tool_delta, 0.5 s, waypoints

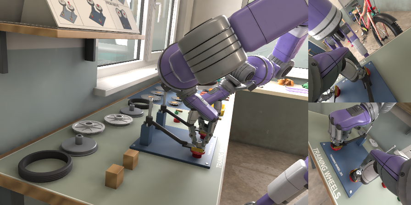R 211 292 808, 1 100 -1, -98 0 -17, 4, tips 15 34 124, 16 60 125, 7 45 63, -10 42 57. L 164 292 665, 0 100 0, -94 0 35, 4, tips 15 -33 124, 16 -59 126, 6 -45 63, -10 -42 56. Base. Camera 349, 3 27 96, 99 -10 0

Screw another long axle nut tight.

R501501499500499529496t503528488i506471486m500500499r500499500 L500500499500500527496t503472488i506532484m500500500r500501500
